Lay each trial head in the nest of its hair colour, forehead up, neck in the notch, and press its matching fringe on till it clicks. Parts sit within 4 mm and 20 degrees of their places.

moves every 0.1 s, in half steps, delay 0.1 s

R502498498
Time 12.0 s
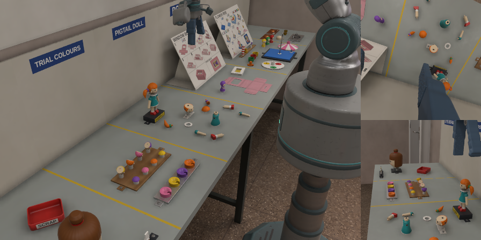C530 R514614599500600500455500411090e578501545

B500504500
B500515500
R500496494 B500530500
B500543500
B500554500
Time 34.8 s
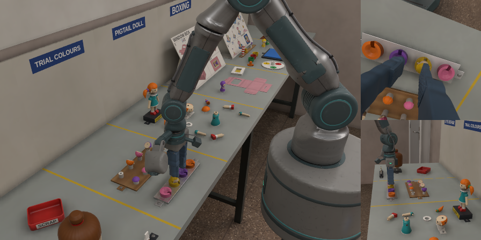C530 R495683463499600500453500412031e541535461

hold
R504512502
R504494502500498500500
R498474504498490500500
R492458508494480502500
R482454513486460504500
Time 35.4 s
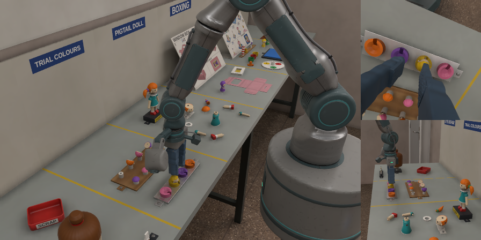C530 R494680464500600499457499410031e543534461

R471462519480440505503
R461472527476430509503
R457478529474426513500
R455486531473424519500
R455490533473424523500
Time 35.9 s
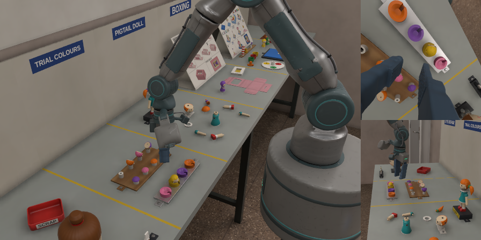C530 R485672469499598478511479403034e544534470

R455496535475426527500
R455500537475428529503
R453504537475428533500
R453508537475430537500
R453512537477434539500
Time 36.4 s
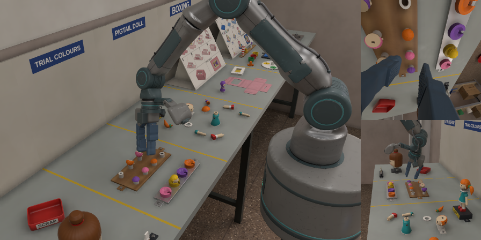C530 R472672478497589454573470438037e536544483

R457516535479440541500
R461518531483452535500
R467520525487466528500
R478520515494482516500
R486520508498494508500
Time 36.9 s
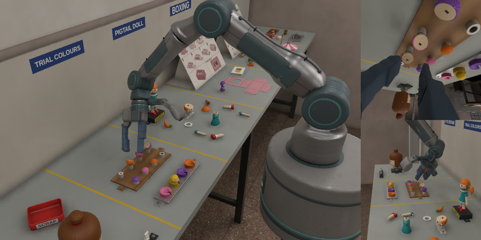C530 R462677486497579438597489481037e528560495

R494510502500500502500
hold
R502498500
hold
R502500498
R498510490500504500500
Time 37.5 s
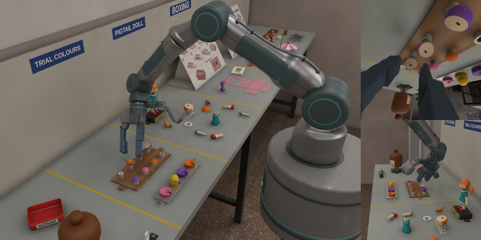C530 R460680487496578438598490482037e526564497

R497520482500508500500
R495524480502508500500
R495520482502506500500
R496514488500504500500
R496508494500502500496
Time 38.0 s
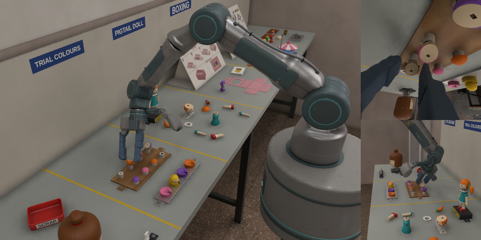C530 R459685483493579439597490476037e524565495

R496502498
R496498500500500500492
hold
R500498500500500502494
R500498500
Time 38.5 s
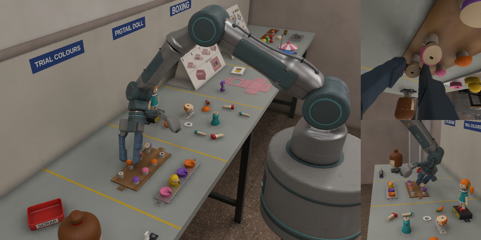C530 R458686483493579439597490476028e523567495

hold
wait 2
R502492500
R502486500
R502478500
R504472500500502498500
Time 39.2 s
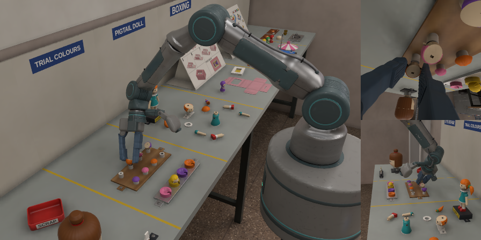C530 R458685483492579439597491476027e524566495

R514462500502510492500
R526454501506520484500
R542458501511536474500
R556468504513552464500
R564482504515562458500
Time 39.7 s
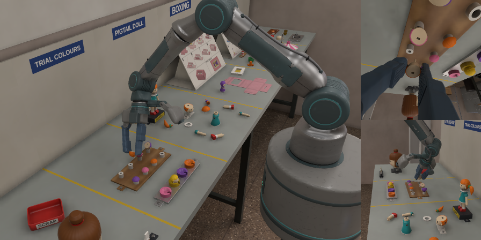C530 R462676483492582443590482461027e530555492

R568488504517566459500
R568496504519570463500
R568498504519572465500
R568502504519574469500
R566506506519574471500
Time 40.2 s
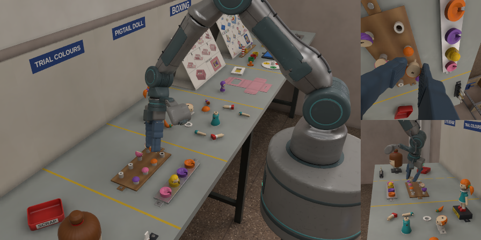C530 R479674484493592462542468415027e540541485

R566508506519576475500
R564510506519576479500
R558512502516570485500
R550514502514560488500
R540512499510544492500
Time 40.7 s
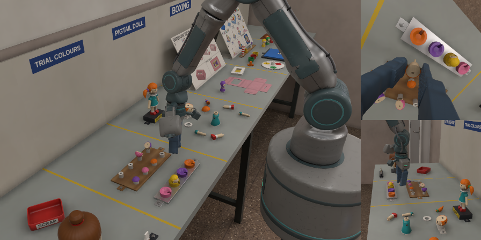C530 R495677486494598483474482405027e548533479

R532510495506528496500
R520504495
hold
R502498500500500498500
hold
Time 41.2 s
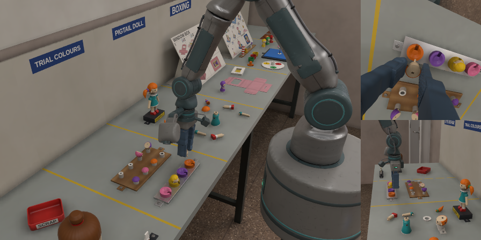C530 R501679485494599489453488413027e549531477

hold
R514504494
R524510489500500502500
R526516487
R520520489
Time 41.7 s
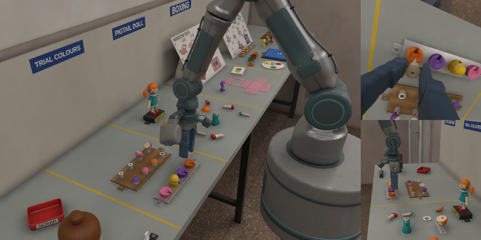C530 R503680484494599489453488413027e549532477

R512522492
R508522496
R504516498
R502512500
R502508500
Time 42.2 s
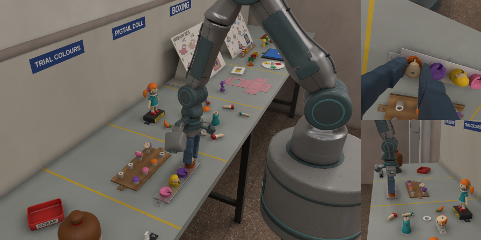C530 R506686483494599489453488413027e546534478

R502506500500500500510
R502500500500500500505
hold
hold
hold
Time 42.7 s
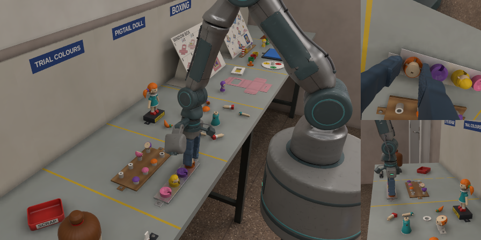C530 R506687483494599489453488413033e544535478

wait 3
R502496498
R500492496
R500482496
R496470498
R474464501500506500500
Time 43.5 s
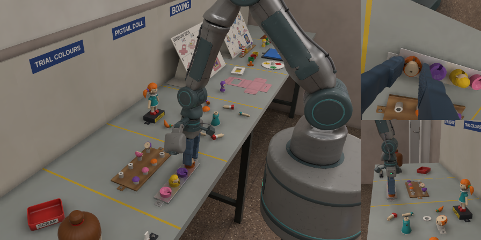C530 R506686482494599489453488413032e545534478

R446462504502514500503
R420470508502522498500
R406478509502526498504
R400490509502528498500
R406500507502526500500
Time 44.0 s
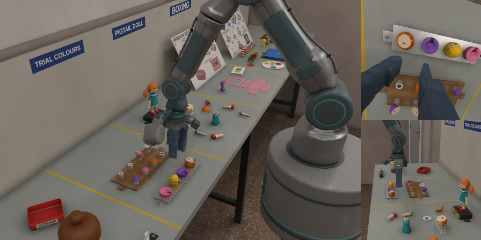C530 R491678483494599491441490420036e545534475

R426514506502520500500
R450522504502512500500
R474516503500506502500
hold
R502498500
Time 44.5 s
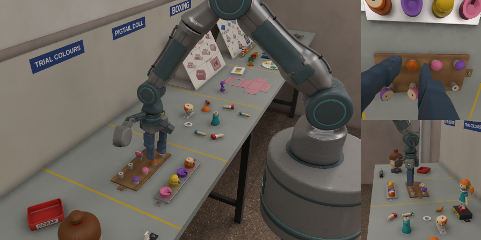C530 R473682485495600494429492430036e535543475

hold
R502498500
hold
R500504504500500500496
R496516508
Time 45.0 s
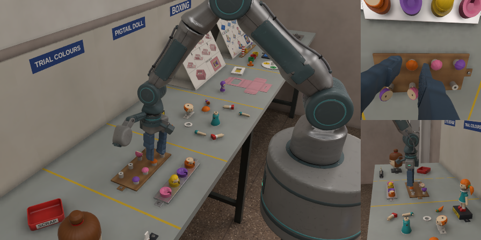C530 R473682485494600494429491430036e535543475

R496526508502498500500
R500526504
R504518500
R506512500
R504506502
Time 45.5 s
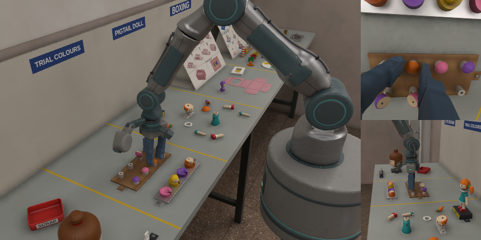C530 R472688486494600494430492429032e532546476

hold
R502498500
R502498500500500500494
hold
hold
hold
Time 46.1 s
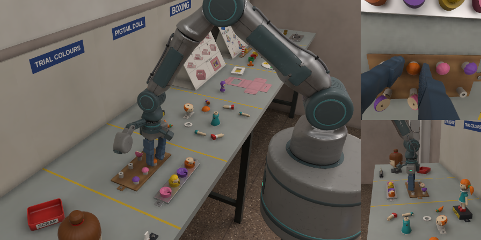C530 R473689486494600494430492429027e531547476

R502496500500500500497
hold
hold
R502498500500500502495
hold
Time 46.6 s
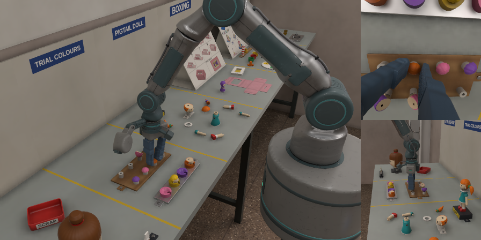C530 R473689486494600495430492429022e531547476

hold
R502494500
R502490500
R502480500
R508472500
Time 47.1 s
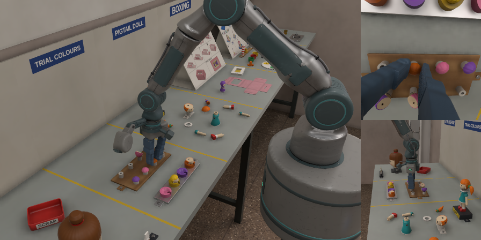C530 R473688486493600494430491429021e532546476

R534458503498492500500
R566448506498482500500
R596454507498476500500
R612472505498474500500
R604492497498476500500
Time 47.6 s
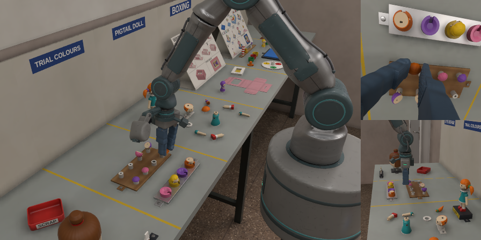C530 R487678487494600493439490421021e542536476

R584502493498482500500
R550504492500490500500
hold
R504498498
hold
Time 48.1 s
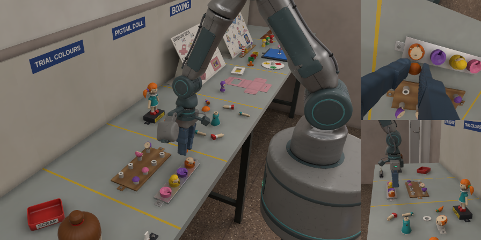C530 R501678486494599491449489415021e550531477

R504500498
R512504494500504500500
R522510489500508498500
R524516487500508498500
R520518489
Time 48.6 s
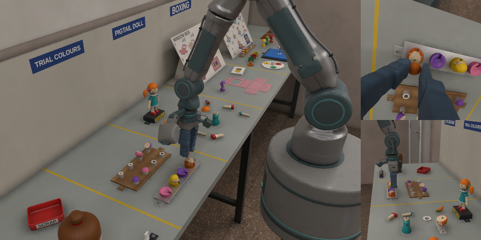C530 R504680485495599491446490417021e550531477

R512518494
R506514498
R502510498
R502506498
R502504500
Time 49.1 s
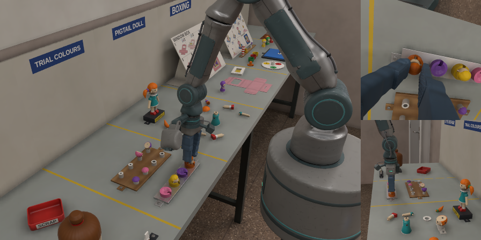C530 R506684483495599491445490417021e547533477

R502502500
hold
hold
hold
R502500500498500500510
hold
